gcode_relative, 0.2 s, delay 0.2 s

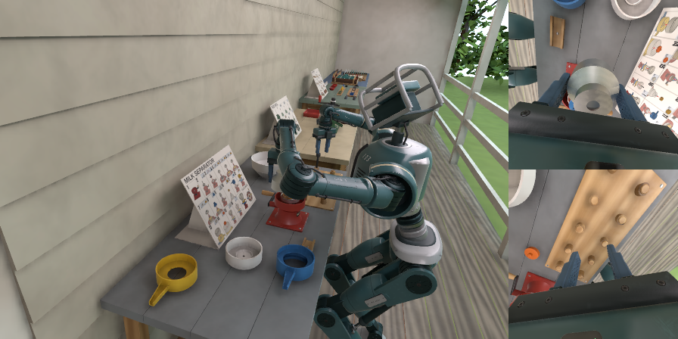R 331 -401 922, -1 0 -100, -71 -70 0, 46. L 410 128 964, 0 1 -100, 100 1 0, 75. Base. Camera 154 1232 1497, 29 -87 -40, -94 -33 4

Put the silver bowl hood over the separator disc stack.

T2 G91 G1 X-4.9 Y-44.2 Z-3.4 A0.0 B0.0 C0.0 S63.6
